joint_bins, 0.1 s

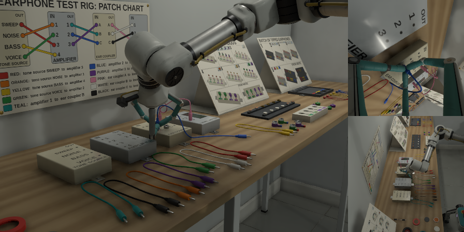R joints 105 26 -118 99 65 -89 133, 712 -204 32, 34 -50 -80, 45 -66 60, 6, tips 0 -8 161, 9 3 165, -9 3 165. Torso joints 259. Base. Camera 68 509 318, 62 -75 -25, -77 -64 0

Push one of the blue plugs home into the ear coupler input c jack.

128 128 128 128 128 128 128 0 128 128 128 128 128 128 128 128 128 128 128 128 128
